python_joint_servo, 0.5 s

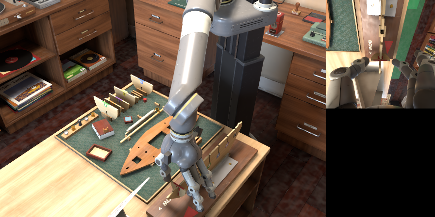R joints -47 75 5 41 -25 68 -80, 567 594 970, 9 8 -99, -39 92 4, 63, tips 0 -44 176, 30 98 175, 0 42 178, -30 98 175. Torso joints 927. Base. Camera 888 1158 1806, -34 -69 -64, -89 46 -2
arm.servo_j([-0.827, 1.304, 0.090, 0.724, -0.434, 1.180, -1.391])
arm.gripper.move(0.063)
arm.move_thumb(0.000, -0.044, 0.176)
arm.move_index(0.030, 0.098, 0.175)
arm.move_middle(0.000, 0.042, 0.178)
arm.move_ring(-0.030, 0.098, 0.175)
torso.move(0.927)
base.move(0.000, 0.000, 0.000)

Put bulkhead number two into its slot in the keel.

arm.servo_j([-0.724, 1.058, 0.089, 1.155, -0.361, 0.976, -1.399])
arm.gripper.move(0.108)
arm.move_thumb(0.000, -0.067, 0.176)
arm.move_index(0.030, 0.124, 0.157)
arm.move_middle(0.000, 0.064, 0.178)
arm.move_ring(-0.030, 0.124, 0.158)
